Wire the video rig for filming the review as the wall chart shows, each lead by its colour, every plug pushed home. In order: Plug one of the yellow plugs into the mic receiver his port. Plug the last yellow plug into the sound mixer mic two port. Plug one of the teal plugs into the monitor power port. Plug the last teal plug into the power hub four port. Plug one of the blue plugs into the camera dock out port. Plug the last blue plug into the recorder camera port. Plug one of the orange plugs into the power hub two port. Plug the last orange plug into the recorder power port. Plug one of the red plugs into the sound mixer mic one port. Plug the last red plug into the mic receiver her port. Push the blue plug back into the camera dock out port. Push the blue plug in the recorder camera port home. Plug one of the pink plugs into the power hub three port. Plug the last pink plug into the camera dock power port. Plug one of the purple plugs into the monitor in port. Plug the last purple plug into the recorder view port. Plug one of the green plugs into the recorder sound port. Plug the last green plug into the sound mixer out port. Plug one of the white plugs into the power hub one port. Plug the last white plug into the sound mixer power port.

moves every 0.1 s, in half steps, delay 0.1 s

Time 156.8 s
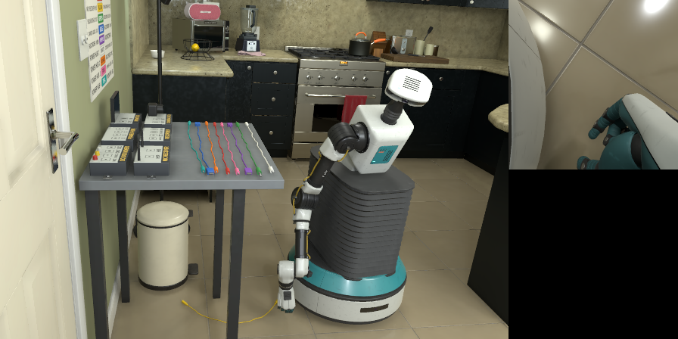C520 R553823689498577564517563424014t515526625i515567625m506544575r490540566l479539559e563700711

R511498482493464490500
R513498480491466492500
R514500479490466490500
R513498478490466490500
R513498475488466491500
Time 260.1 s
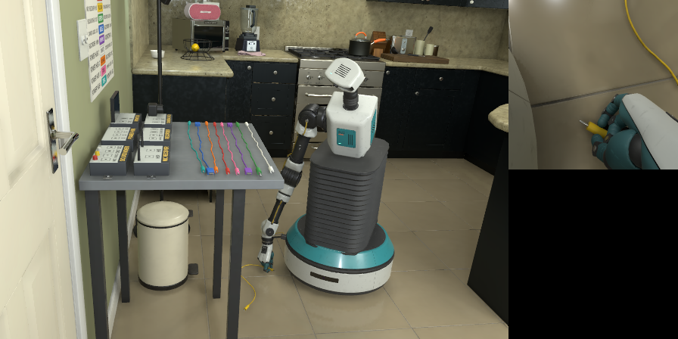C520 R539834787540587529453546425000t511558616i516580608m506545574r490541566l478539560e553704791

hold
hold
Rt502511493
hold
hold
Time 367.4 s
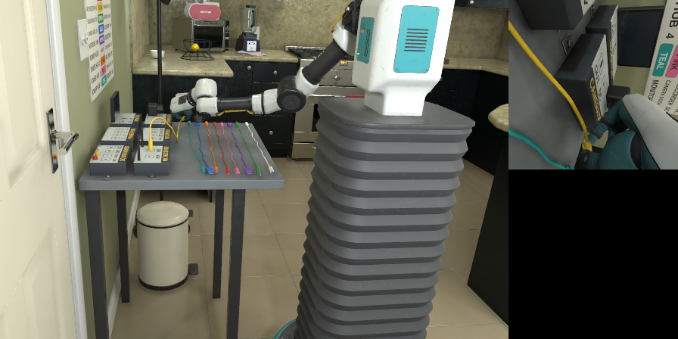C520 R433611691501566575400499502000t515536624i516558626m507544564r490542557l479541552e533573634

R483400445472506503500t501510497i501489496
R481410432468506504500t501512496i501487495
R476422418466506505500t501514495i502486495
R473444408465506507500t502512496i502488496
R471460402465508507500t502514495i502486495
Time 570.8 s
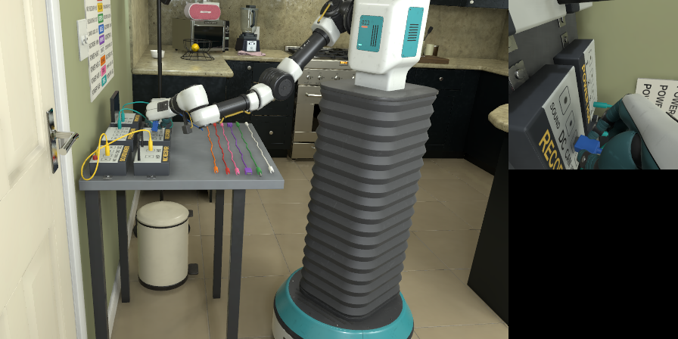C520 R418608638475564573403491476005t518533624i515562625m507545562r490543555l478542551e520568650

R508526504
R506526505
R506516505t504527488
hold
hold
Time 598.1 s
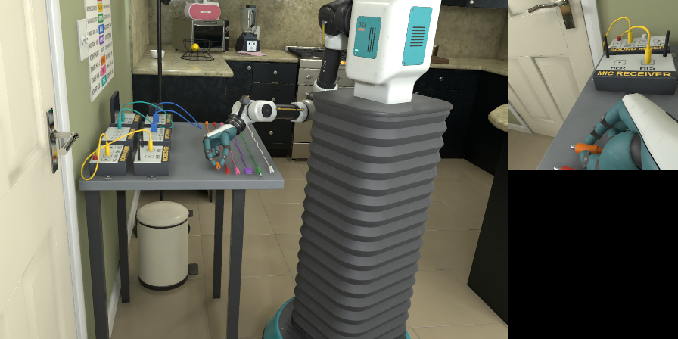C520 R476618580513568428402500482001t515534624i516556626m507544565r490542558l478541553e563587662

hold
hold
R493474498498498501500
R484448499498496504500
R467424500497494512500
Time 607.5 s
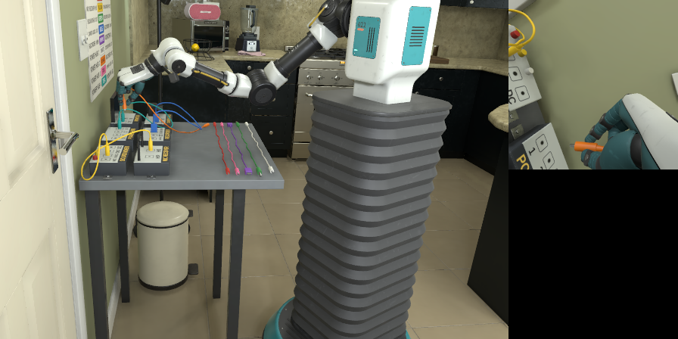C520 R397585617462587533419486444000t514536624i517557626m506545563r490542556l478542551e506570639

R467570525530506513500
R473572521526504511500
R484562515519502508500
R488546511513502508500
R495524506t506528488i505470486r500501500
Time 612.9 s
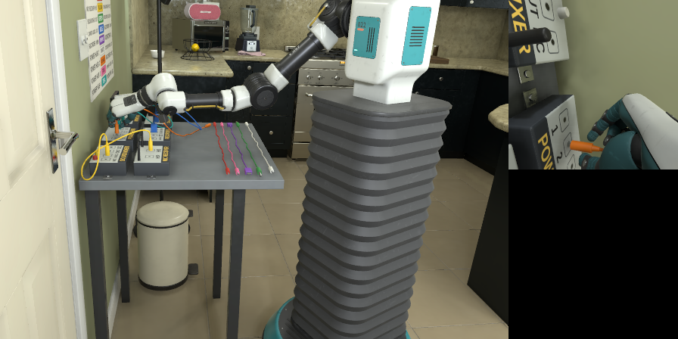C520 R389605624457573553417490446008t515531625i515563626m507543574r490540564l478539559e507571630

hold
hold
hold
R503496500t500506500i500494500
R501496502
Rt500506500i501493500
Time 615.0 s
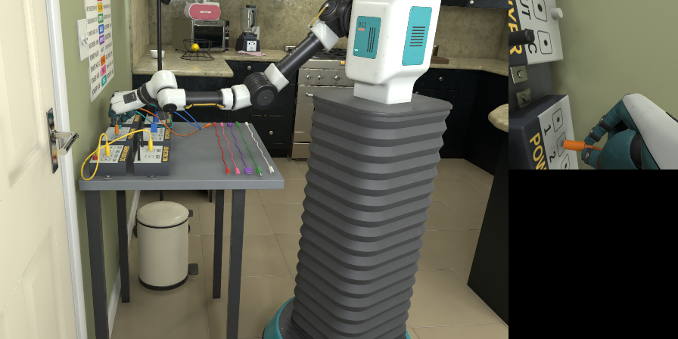C520 R389603624456572553417489445000t514539625i517555627m507543564r490541557l478541552e507571630

Rt503522491i502475489m500501499r499501499
Rt503523490i501473487m500501499
Rt504523490
Rr500501500
R505510504500502497500i505473488
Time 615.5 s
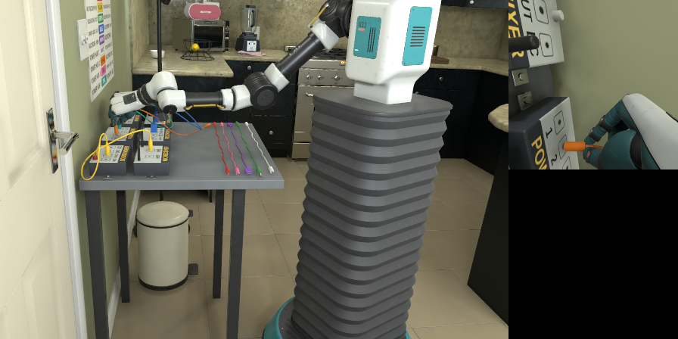C520 R389604623456572553417489445000t512540624i516555626m507545563r490542556l478542551e507571630

R506512505
R506514505
R509518508
R509520508
R509522508
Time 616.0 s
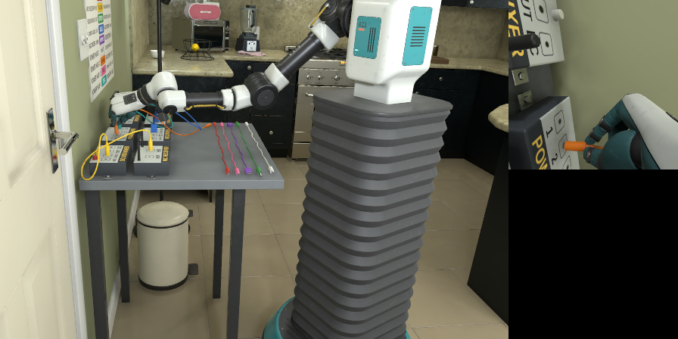C520 R389604624456572553417489446000t512540624i516556627m507545563r490543556l478542551e507571630

hold
hold
R505512504
R504508502
R504504502
R503500500
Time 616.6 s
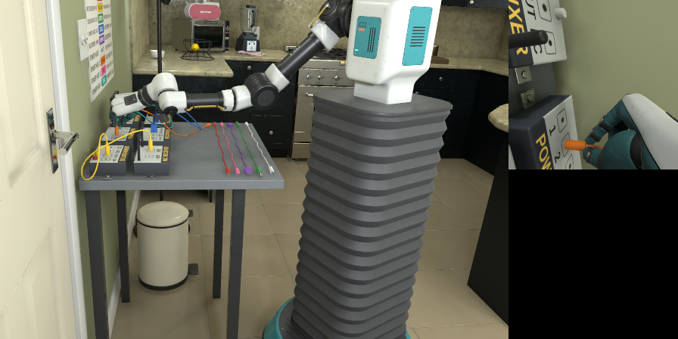C520 R389605624456573553417489446000t513540624i516556627m507545563r490543556l478542551e507571630

hold
hold
hold
Rt504520492i504476490m500500501
Rt503508496i502489495m500499505r500498504l501498502
Rt502494499i499506499m500499508r500496506l500499504
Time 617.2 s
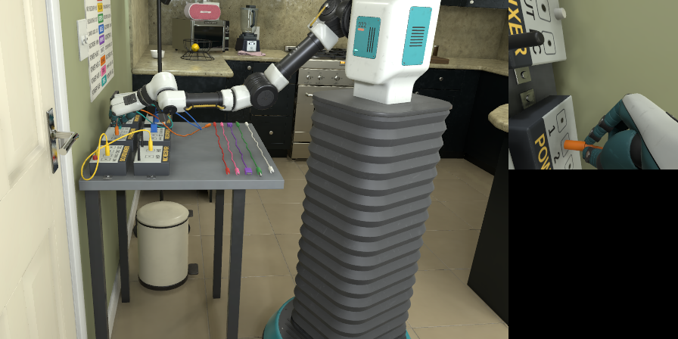C520 R389604624457573553417489446000t513540624i517556627m507545563r490543556l478542551e507571630

Rt501490500i498511499m499501507r500499505l500498505
Rt502489501i499509499m499501504r500500503
Rt501492501i499507499m500500502r500500502l500500502
Rt500497500i500501500r500500502l501500502
Rt499500500m500499501r500500502
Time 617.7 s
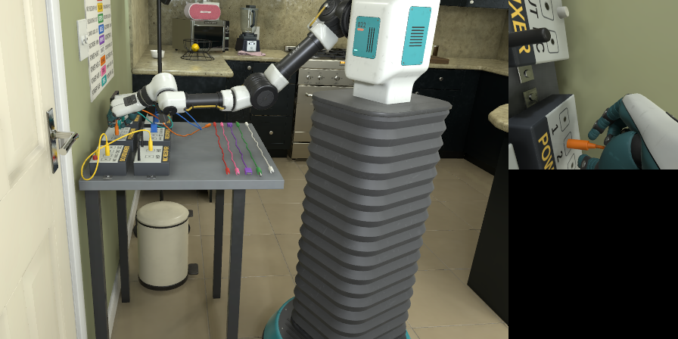C520 R389605624457573553416490446012t515528624i515566625m506545572r490540563l478539557e507571630

Rt500501500m500499501r500500502l501500502
Ri500499500m500500501r500500502
R506486495m500500502l500500501
R513470488
R517450482
R514434485
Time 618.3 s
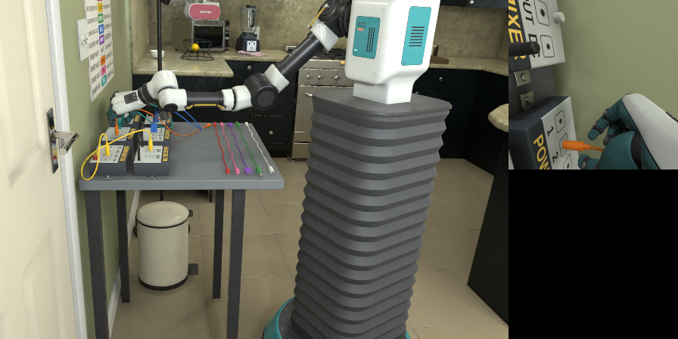C520 R390602622457573553416490446011t515529624i515565625m506544574r490541566l478539559e507572630

R508422491
R505418496
R504422499
R503436500
R503458500
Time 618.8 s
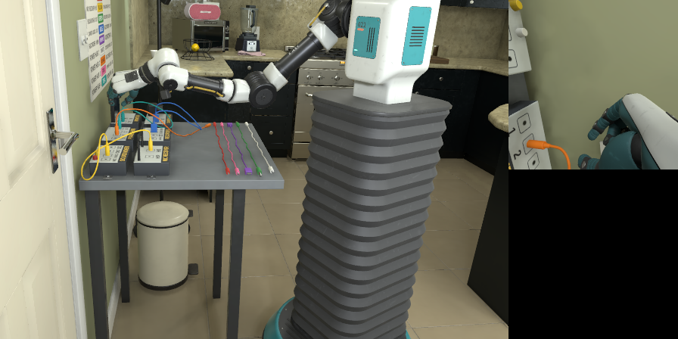C520 R392585621457573553416490446011t515529624i515565625m506544575r490541566l478539559e506570631

R503478500
hold
hold
hold
B496502500
B486508500
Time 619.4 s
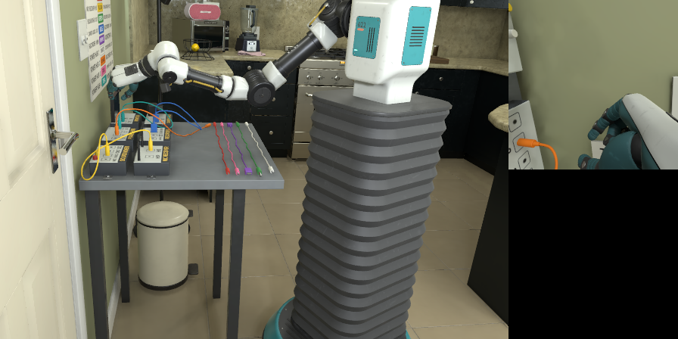C520 R392581621457573553416490446011t515529624i515565625m506544575r490541566l478539559e505569631

B476513499
B473515499
B481511499
hold
hold
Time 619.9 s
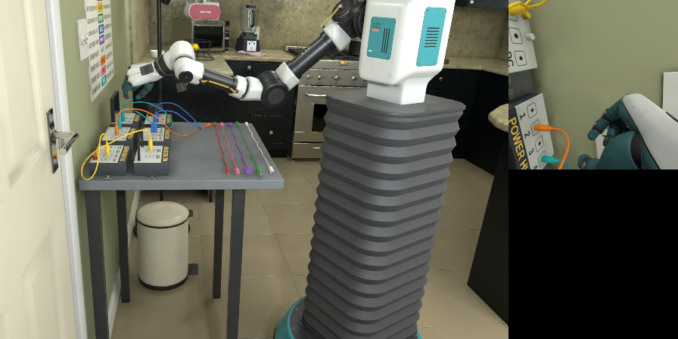C520 R405580623457573553416489446011t515529624i515565625m506544575r490541566l478539559e516569633

hold
hold
hold
hold
hold
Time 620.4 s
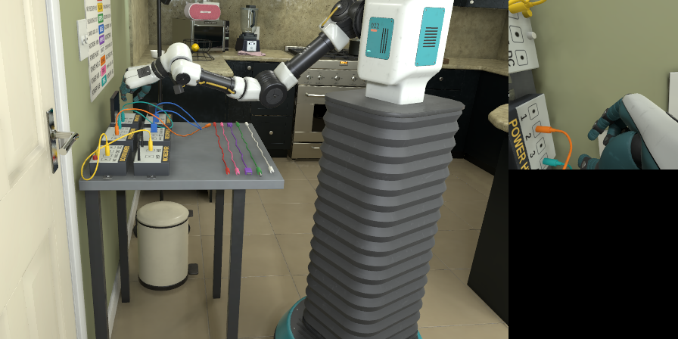C520 R402582623457573553416490446011t515529624i515565625m506544575r490541566l478539559e516569632

hold
hold
R499498498
hold
R512498509500504500500
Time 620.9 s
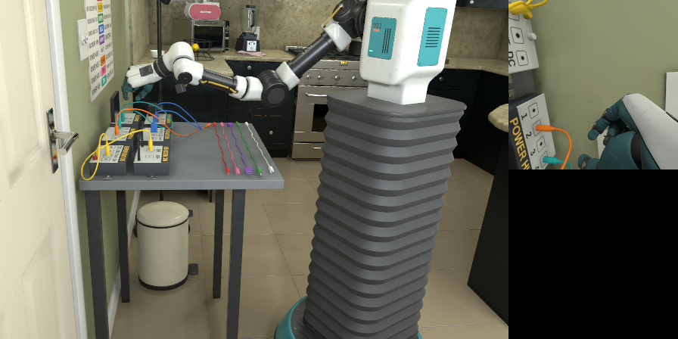C520 R403581623457573553416490446011t515529624i515565625m506544575r490541566l478539559e516569632

R523502528502510499500
R536508551504518499500
R545512566506522498500
R553516580506528498500
R559516588506532498500
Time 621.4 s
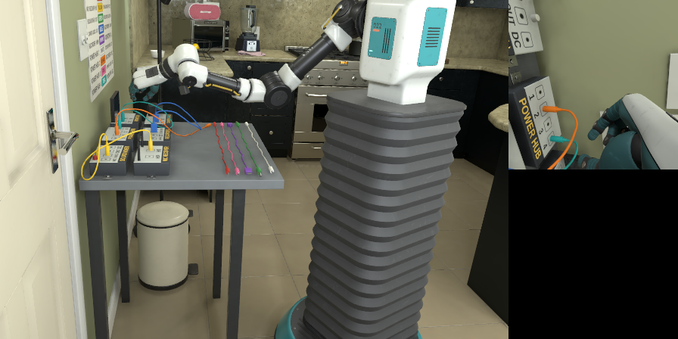C520 R409583631463572559411492455011t515529624i515565625m506544575r490541566l478539559e519572638

R563518593506534498500
R563518593506534495500
R561518594506534495500
R561518594508534497500
R562520596508534497500
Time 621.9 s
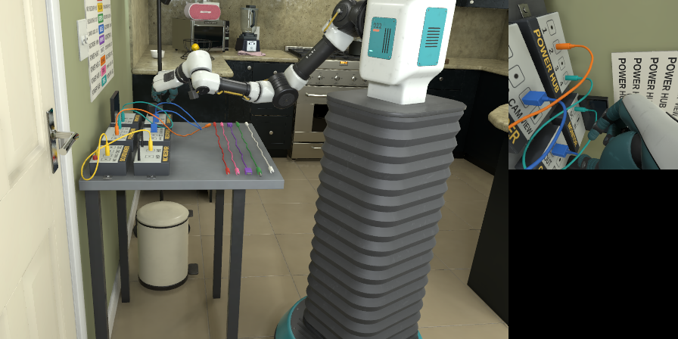C520 R423588654483570569402496480011t515529624i515565625m506544575r490541566l478539559e527574655

R563520593506534495500
R563518593505534496500
R560518593506534498500
R561518594508534497500
R561520594506534495500
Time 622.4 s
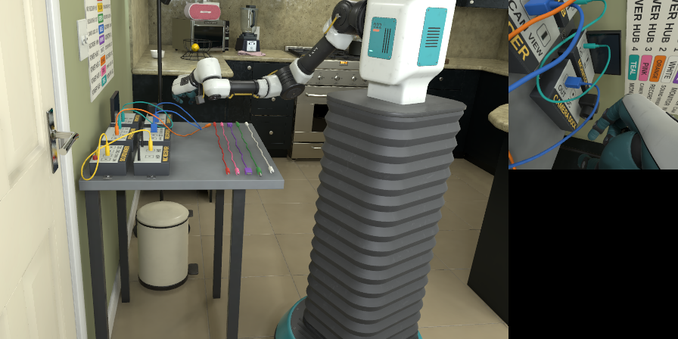C520 R439594678505566575400498509011t515529624i515565625m506544575r490541566l478539559e533569673

R560526593506532495500
R555536586508530497500
R543552567506524498500
R530568543503516498500
R515572516502508499500
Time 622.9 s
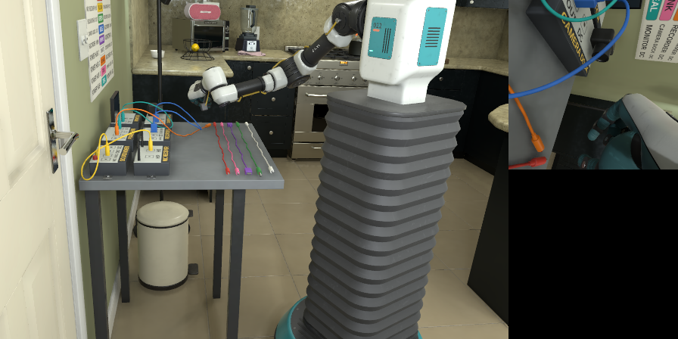C520 R454603700526562574406499534011t515529624i515565625m506544575r490541566l478539559e538562685

R505560504
R500538497
R500518497
hold
hold
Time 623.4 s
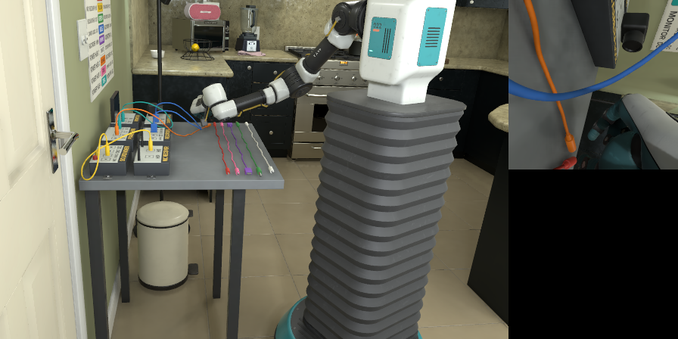C520 R455616703530561573407500537011t515529624i515565625m506544575r490541566l478539559e540570678

hold
hold
hold
R499496498
hold
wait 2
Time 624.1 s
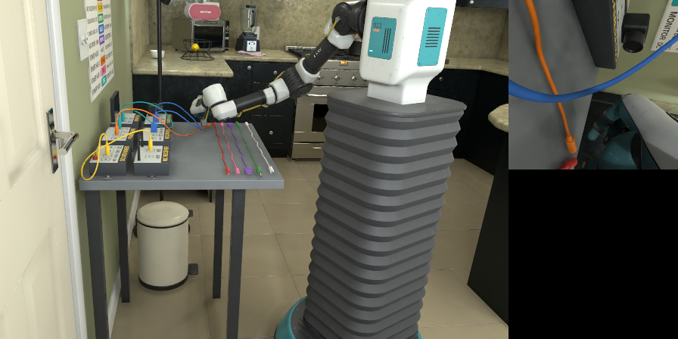C520 R455616703529561573407500537011t515529624i515565625m506544575r490541566l478539559e540570678

R502506496500498500500
R504516495
R504520495499498498500
R502516496
R502512496
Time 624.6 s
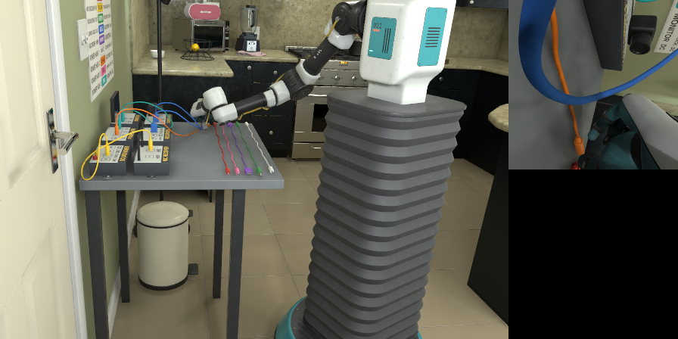C520 R455619702529562573407501536011t515529624i515565625m506544575r490541566l478539559e541571677

R503510498
R502506499
R500504500
R502502499
R502500499
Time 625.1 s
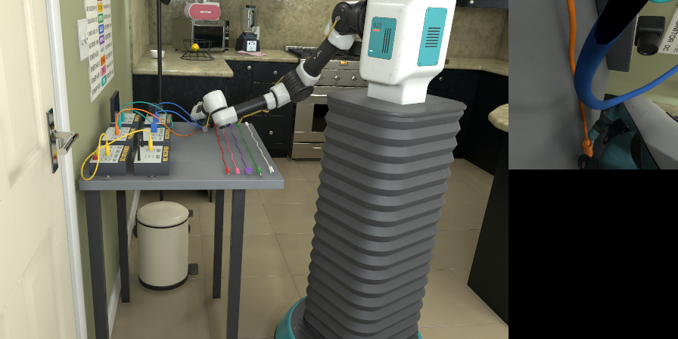C520 R455622702529562573407501536011t515529624i515565625m506544575r490541566l478539559e541572675

hold
hold
Rt500504500i500495500
hold
Rt501505500i501495500
R502498499500500500500t500504500i501493500
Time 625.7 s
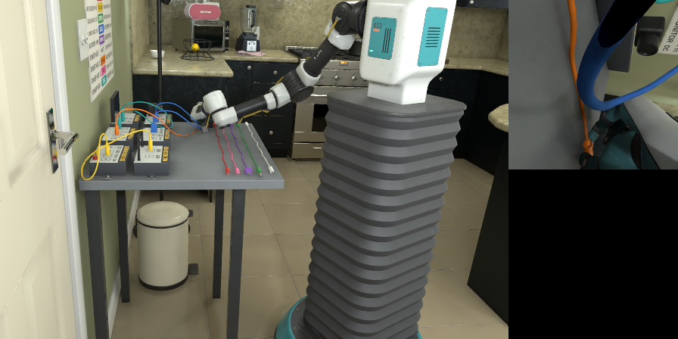C520 R455622702529562573407500536006t515532624i515563626m506544575r490541566l478539559e541573675

Rt500504500i501493500
Rt500504500i501492499
Rt500501500i501495499
Rt501506498i502491497m500500499r500500499
Rt501511496i502486495m500500497r500500497l501500497
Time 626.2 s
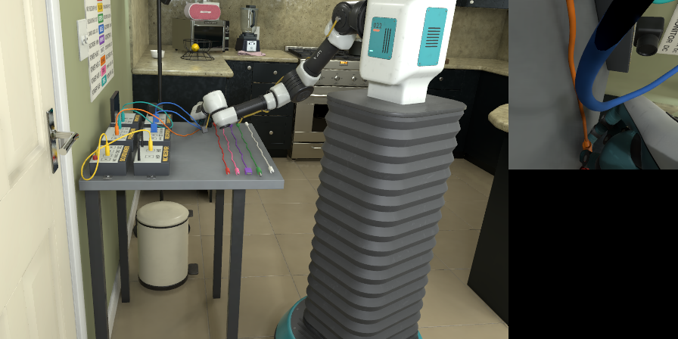C520 R455622702528561574407500536002t515535625i515559627m506544575r490541566l478539559e541573675

Rt502513495i503485494
Rm500500497r500500497
Rt501513496i502485495m500500497r500500497l501500498
Rm500500497l501501498
R503498498m500500497r500500497l500500498
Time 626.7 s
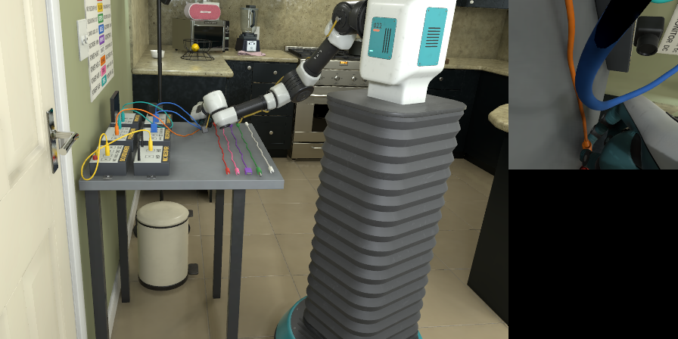C520 R455622702528561574407500536000t515536624i516557626m506544570r490540561l479539555e541573675

R503494498m500500497l500500498
R502488499m500500497r500501497l500500498
R502482499t501512496i502488496m500500497l500501498
R502478499t501508498i501492498m500500497r500501498
R502480499t501507498i501493498r500501499l500501499
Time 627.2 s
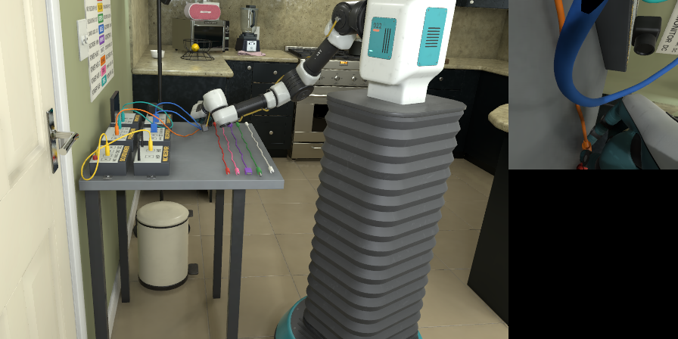C520 R456620702528562573407500536000t515535624i516557626m506544565r490541558l479540552e541572676

Rm499500500l500501500
Rm500500501r500501501l500500501
hold
hold
R498478491498504507500t501510497i502490497
R494458485492508513500m500500499r499500499l500501499
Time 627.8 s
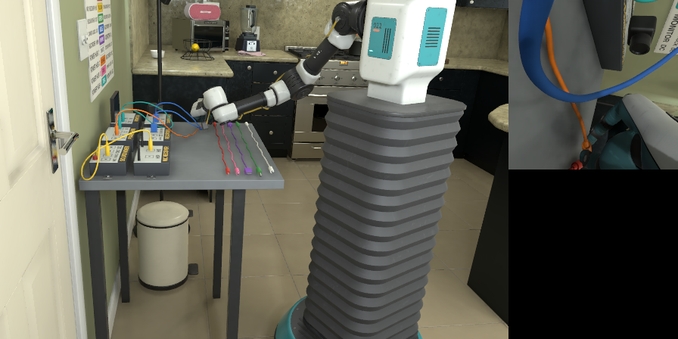C520 R456619702529562573407500536001t515535624i516557626m507544565r490542558l478541553e541571677

R490438477490514520500r499500498
R487430472487518522500m500501498r500501498
R485428466485520526500
R481428462485522529500t501512496i501489496l501500499
R480438457485522529500t501510497
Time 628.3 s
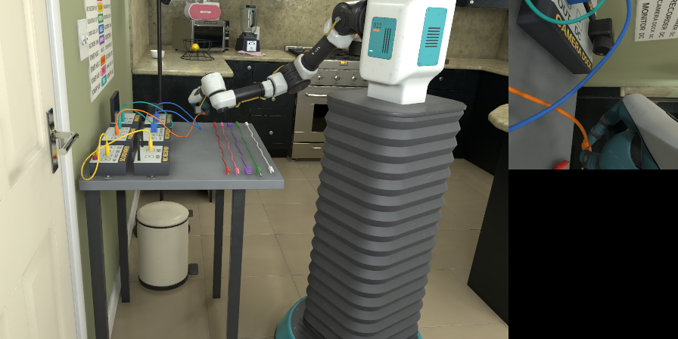C520 R453606696525573564412489547001t515535624i516557626m507545563r490543556l478542552e538565682

R478446454485522529500i501490497
R478460451483522528500
R479470448483522528500
R477478447485522529500
R476480445483522530500
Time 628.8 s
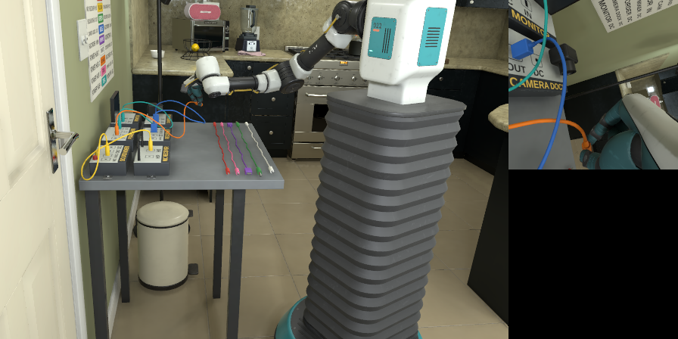C520 R447595685516586549427477565001t515535624i516557626m507545563r490543556l479542551e532566676

R475482444483520530500
R476480445485520529500
R476482445485522529500
R476482445485522529500
R478482444483522530500i502488496
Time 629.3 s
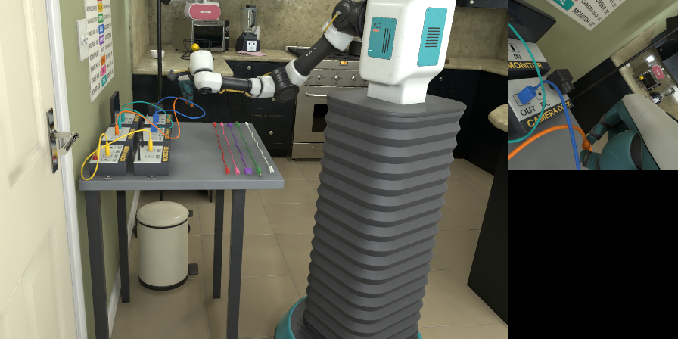C520 R440591671501594535447471580001t515535624i516557626m507545563r490543556l479542551e527571662

R479482446485522529500
R479482446485522529500
R478482444483520530500
R478482444483520530500
R477482447485522529500
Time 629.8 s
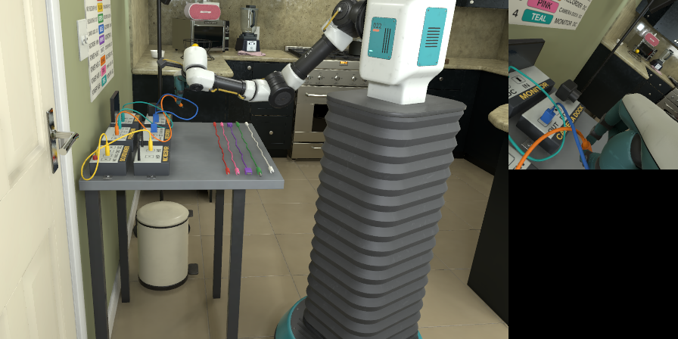C520 R433588657482596523471473592001t515535624i516557626m507545563r490543556l479542551e522573648

R479482446485522529500
R478482444484522532500
R479484446483520530500
R478484444483520530500
R479486446485520529500
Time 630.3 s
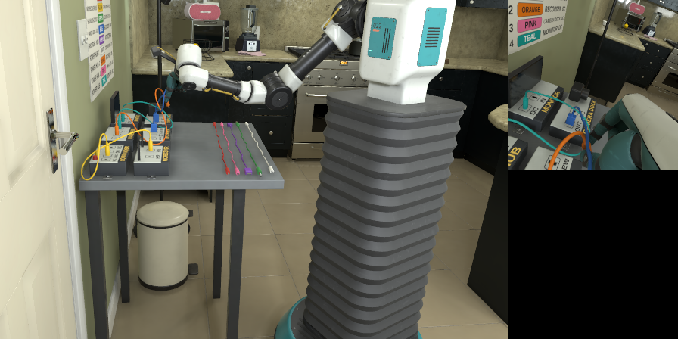C520 R426584643461591515495482598001t515535624i516557626m507545563r490543556l479542551e519572634

R479494446485520529500
R483522450485520526500
R485550456485518524500
R491570472492510516500t501511497i502487496
R496576485496504508500i502488496
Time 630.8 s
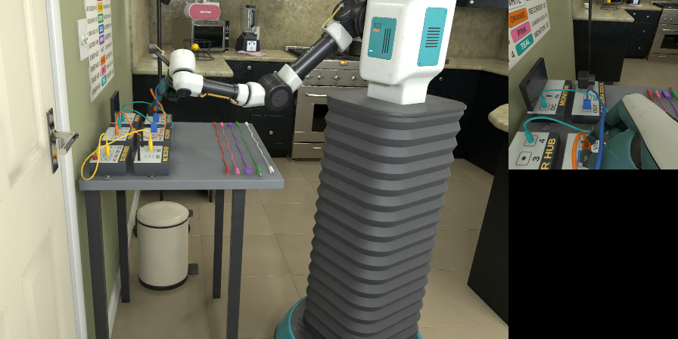C520 R420587631443582512514496599001t515535624i516557626m507545563r490543556l479542551e518570622

R502566496t501513496i503486495
R504550499498500501500t501511497i502488496
R503524500
R503508500
hold
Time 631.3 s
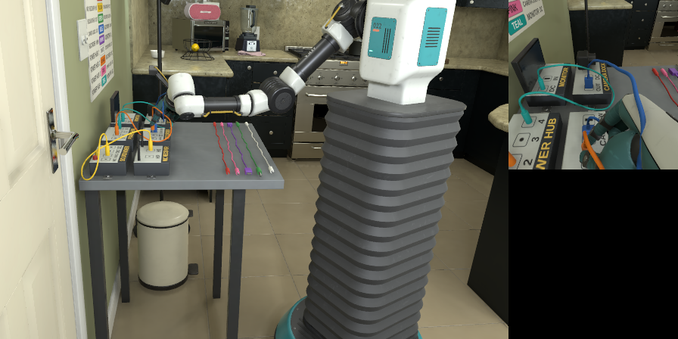C520 R419602629441580511516498599002t515534625i516556626m507545563r490543556l479542551e520572620

hold
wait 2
R506494501
hold
R504496502
hold
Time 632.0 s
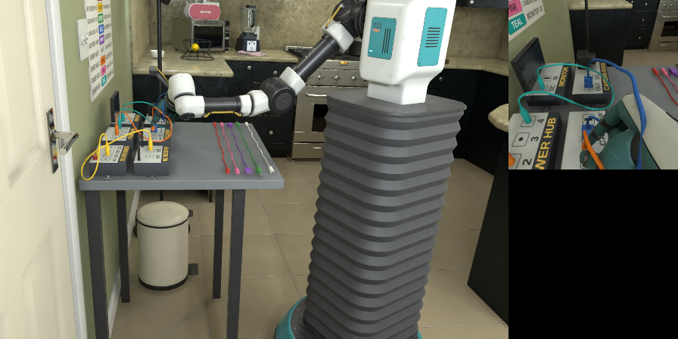C520 R419602629441580511516498599002t515535625i516556626m507545563r490543556l479542551e520572620

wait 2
R504498499500502500500
R503500500499504498500
R503502500
R503504500497502500500
R503504500497502500500
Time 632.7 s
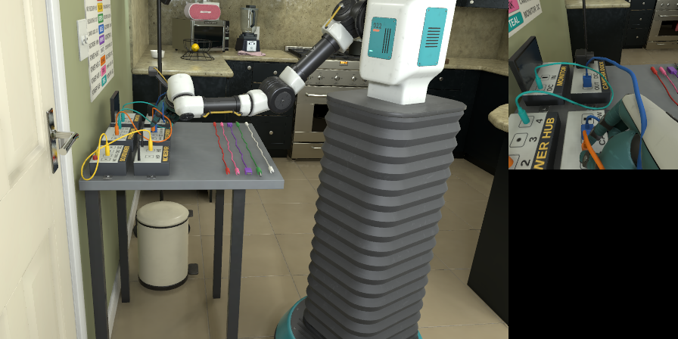C520 R419603629441580512518499598002t515535625i516556626m507545563r490543556l479542551e520572620

R503504500
R503504500
R504504499
R504504499
R506506501t501513496i502487495
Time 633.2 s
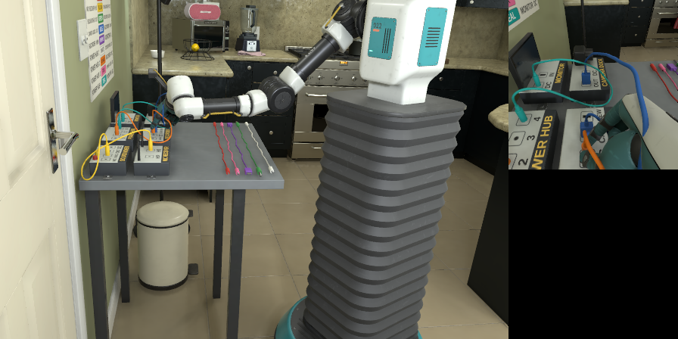C520 R419605630441580512519500598001t515535625i516556626m507545563r490543556l479542551e520572620

R506508501t501515495i503485494
R504510499t501517495i503483494
Rt501519494i503482493
Rt501520493i503480492
R503502500t501522491i504477490
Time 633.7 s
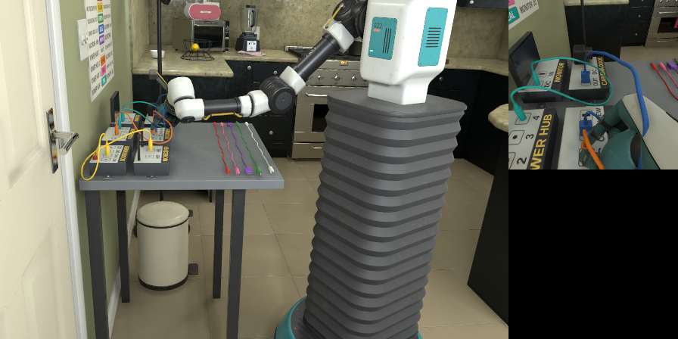C520 R420606629441580512519500598000t516535625i516556626m507545563r490543556l479542551e520572620

R503500500
hold
R502500499
hold
hold
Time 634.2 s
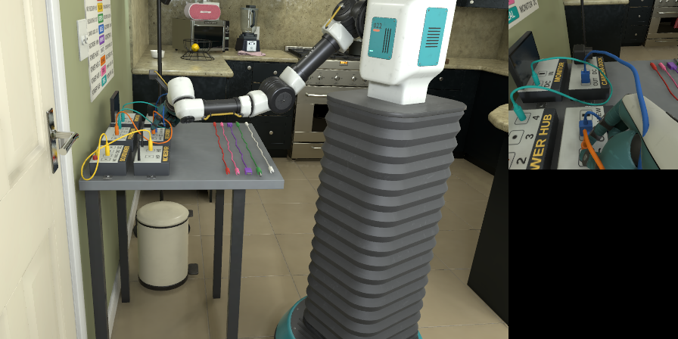C520 R420606630441580512519500598000t516536624i516556626m507545563r490543556l479542551e520572620

hold
hold
hold
R503498500
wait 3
Rt502519493i504480491m500499501l500500501
Rt501510497i502490496m500500503r500498504l501499503
Rt500499499i500502498m500499506r500496506l501498507
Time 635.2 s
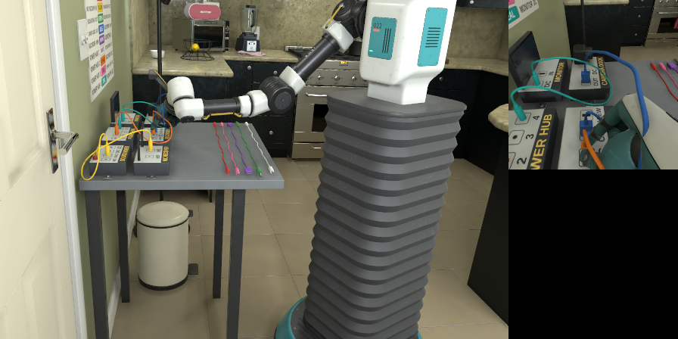C520 R419606630441580511519500598000t516536624i516556626m507545563r490543556l478542551e520572620

Rt499496500i499506500m500499506r500498505l500499505
Rt499495500i499506500l500499503
Ri499506500m500500502r500500502l500500502
Rm500500502r500500502
Rt501500500i500503500m500500502r500500502l500500502
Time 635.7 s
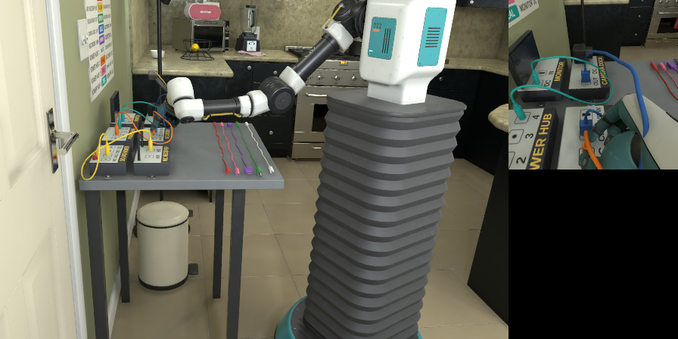C520 R419606630442580511519500598007t515531624i515562625m507544570r490540563l479540557e520572620

Rt500501500m499500503r500500502
Rt500505499i500498499
R502492499t501510498i501492498m500499499r500500499l500500498
R502486499t501515495i502486496m500500497r500500497
R499482498t502515495i502487496l501500497
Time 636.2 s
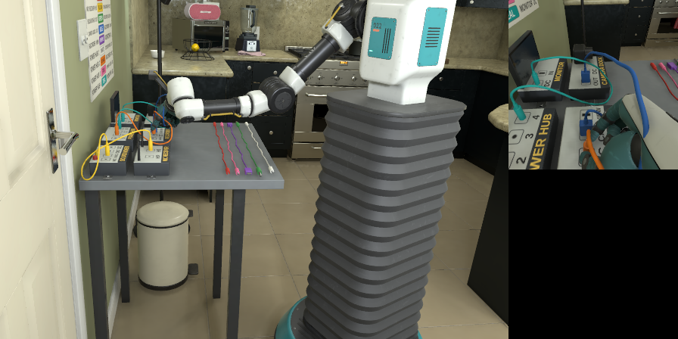C520 R419606630442580511519500598003t515535624i516561624m506544573r490540565l479540559e520572620

R497478500t501506498i501495499m500500497r500500497
R500482500t500503499i500497499m500500497r500500497l501501498
Rt501502500i500498500m500500497l500500498
Rt501501500i500499500m500500497r500501498l500500498
R502496499t501501500i500500501l500500499
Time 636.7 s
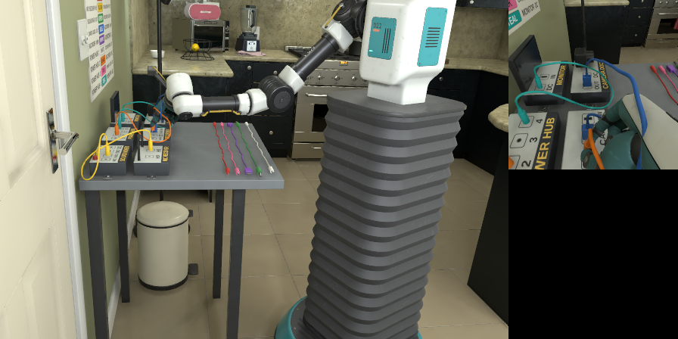C520 R419603629442580511519500598001t515536623i516559624m506544568r491540560l479540555e519571620

Rm500500501r499501501
Rt500501500m500500502r499500502l500500502
Rm500500503r500500503
Rm500500503l500500502
Rr500500502
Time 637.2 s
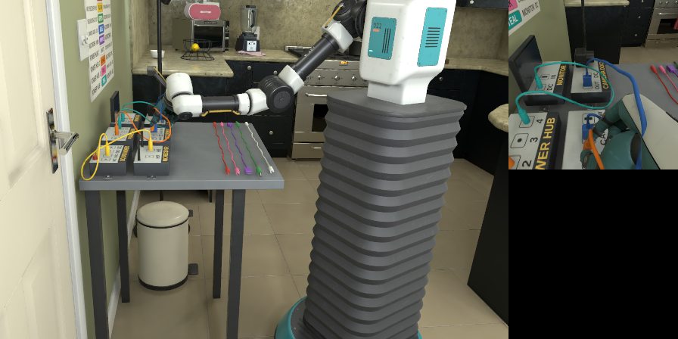C520 R419603629442580511519500598002t515535624i516560626m506544569r490541561l479540556e519571620

Rm500500502l500500501
R507486500t501500500i500500499r500500501
R510472497503504500500t500496501i499503500m500500502r500500502l500500501
R513454498504506502500t500492500i499506500m500500502r500500502l500500502
R512442496504506502500t500492500i499506500m500500502r500500502
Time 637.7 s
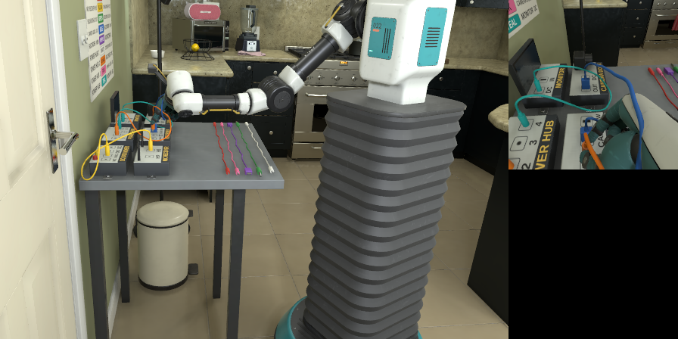C520 R420600629442580513520499598005t515533624i515562625m506544572r490541564l478540557e519571620

R513428498506504505500
R514416499508502511500t501496500l501499501
R526428501512498516500
R538452504515496516500
R548472504514494515500
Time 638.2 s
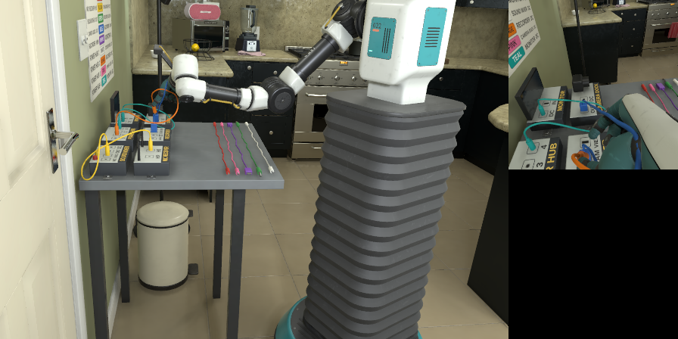C520 R423584630436574519522494597015t515525624i515566625m506544574r490541566l479539560e520572620

R551476501514494515500
R570480503514492515500
R595484506512488516500t500501500
R613488510505484514500i500501500
R613496517500482510500t499500500
